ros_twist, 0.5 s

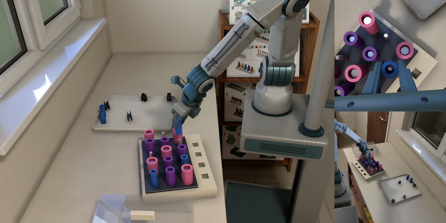R 392 259 164, 38 -18 -91, -43 -91 0, 24. Base. Camera 152 1232 841, 24 -81 -53, -97 -25 -5

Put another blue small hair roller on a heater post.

twist: {linear: {x: -0.004, y: 0.007, z: -0.019}, angular: {x: 0.00, y: 0.00, z: 0.00}}
gripper: {position: 0.018}
cmd_vel: {linear: {x: 0.000, y: 0.000}, angular: {z: 0.000}}
